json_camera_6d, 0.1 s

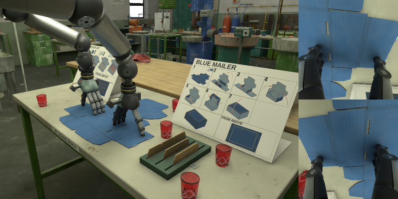R -79 109 960, 1 94 34, -69 -24 68, 126, tips 0 -76 145, 23 74 146, 0 74 146, -23 74 146. L -289 37 1167, 2 94 34, -70 -23 68, 126, tips 0 77 144, 23 -75 146, 0 -74 146, -23 -74 146. Base. Camera 1220, -1 -94 -33
{"right": {"position": [-0.079, 0.109, 0.960], "rotation": [-0.726, 0.242, -0.644, -0.688, -0.244, 0.683], "gripper": 0.126, "thumb": [0.000, -0.076, 0.145], "index": [0.023, 0.074, 0.146], "middle": [0.000, 0.074, 0.146], "ring": [-0.023, 0.074, 0.146]}, "left": {"position": [-0.289, 0.037, 1.167], "rotation": [-0.718, 0.248, -0.651, -0.696, -0.229, 0.681], "gripper": 0.126, "thumb": [0.000, 0.077, 0.144], "index": [0.023, -0.075, 0.146], "middle": [0.000, -0.074, 0.146], "ring": [-0.023, -0.074, 0.146]}, "base": [0.000, 0.000, 0.000]}

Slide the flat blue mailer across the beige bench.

{"right": {"position": [-0.096, 0.121, 0.944], "rotation": [-0.725, 0.236, -0.647, -0.689, -0.241, 0.684], "gripper": 0.126, "thumb": [0.000, -0.075, 0.145], "index": [0.023, 0.074, 0.147], "middle": [0.000, 0.074, 0.147], "ring": [-0.023, 0.074, 0.147]}, "left": {"position": [-0.308, 0.053, 1.150], "rotation": [-0.718, 0.239, -0.654, -0.696, -0.235, 0.678], "gripper": 0.126, "thumb": [0.000, 0.075, 0.145], "index": [0.023, -0.074, 0.147], "middle": [0.000, -0.074, 0.147], "ring": [-0.023, -0.074, 0.147]}, "base": [0.000, 0.000, 0.000]}
